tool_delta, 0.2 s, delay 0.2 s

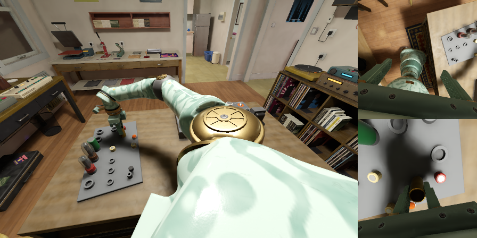R -313 491 517, 0 100 0, -23 0 97, 30. L -346 171 22, 0 100 0, 31 0 95, 110. Base. Head -72 39. Camera 547, 0 63 78, 100 0 0

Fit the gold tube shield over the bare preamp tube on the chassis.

R481501464500500500490 L500500500 B500500500
